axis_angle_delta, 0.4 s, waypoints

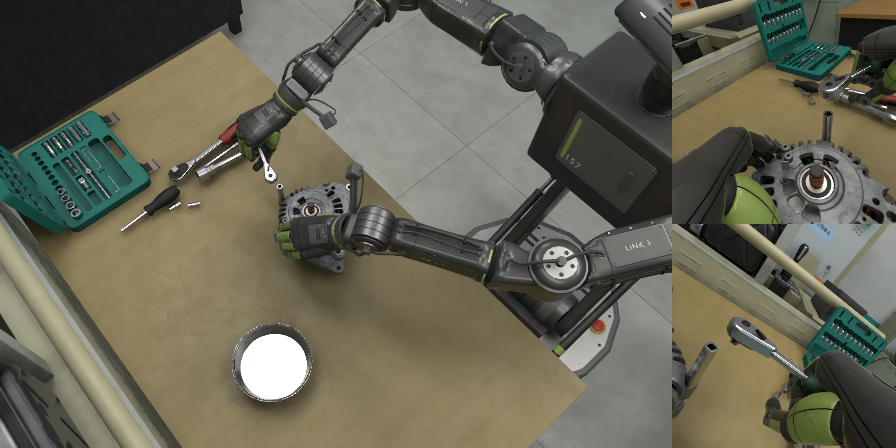R 513 -496 866, 30 -1 -95, 94 -16 30, 0, tips 29 51 118, 20 40 62, 5 41 64, -10 37 58, -21 32 53. L 518 -309 858, -27 -39 -88, -84 55 2, 96, tips 18 16 121, 21 -106 124, 3 -101 125, -13 -99 122, -28 -100 105. Camera 855 180 1968, -30 -37 -88, -76 65 -1

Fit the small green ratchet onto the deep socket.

right position: 0.0 0.0 0.0; rotation: 0.93 0.37 0.08 0.1; thumb: 0.0 0.1 0.0; index: 0.0 -0.1 0.0; middle: 0.1 0.1 0.0; ring: -0.1 0.3 -0.2; little: 0.1 0.0 0.0
left position: -0.3 -0.4 -0.5; rotation: -0.34 -0.66 -0.67 0.5; gripper: 8.9; thumb: -1.1 -2.5 0.3; index: 0.1 0.7 0.2; middle: 0.1 1.6 0.0; ring: 0.0 -0.3 0.0; little: 0.0 -0.5 -0.2
